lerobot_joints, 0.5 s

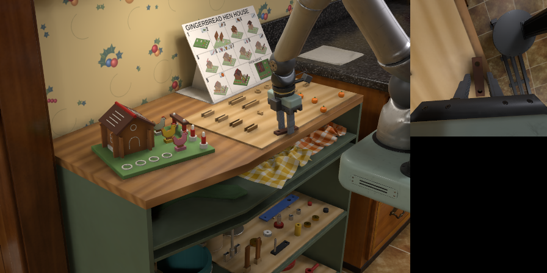R joints -55 31 -46 133 29 32 93, 386 65 22, -4 -13 -99, -96 28 0, 34. Torso joints 533. Base. Camera -483 1436 748, 60 -68 -43, -75 -66 -1
{"j1.pos": -54.7, "j2.pos": 31.3, "j3.pos": -45.6, "j4.pos": 132.6, "j5.pos": 29.3, "j6.pos": 31.8, "j7.pos": 92.9, "grip.pos": 31, "t1.pos": 532.5, "forward.pos": 0.0, "left.pos": 0.0, "turn_left.pos": 0.0}

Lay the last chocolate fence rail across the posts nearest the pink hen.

{"j1.pos": -55.2, "j2.pos": 30.9, "j3.pos": -46.1, "j4.pos": 132.6, "j5.pos": 28.8, "j6.pos": 32.2, "j7.pos": 93.3, "grip.pos": 11, "t1.pos": 532.6, "forward.pos": 0.0, "left.pos": 0.2, "turn_left.pos": 0.0}
